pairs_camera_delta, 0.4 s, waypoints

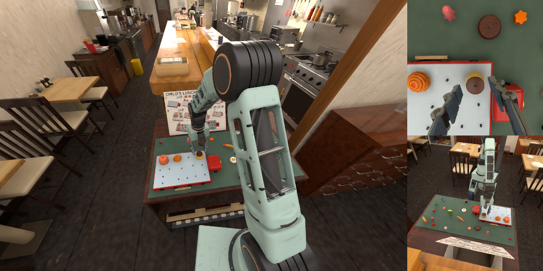R -26 83 774, 0 70 71, 92 -28 27, 55. Base. Camera 707, 0 -70 -71

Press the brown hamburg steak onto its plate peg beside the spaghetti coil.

position x=+7 y=-66 z=+25 rotation rx=-0.3 ry=+4.3 rz=+4.4 grip=+18 | base forward=+0 left=+0 turn_left=+0.0
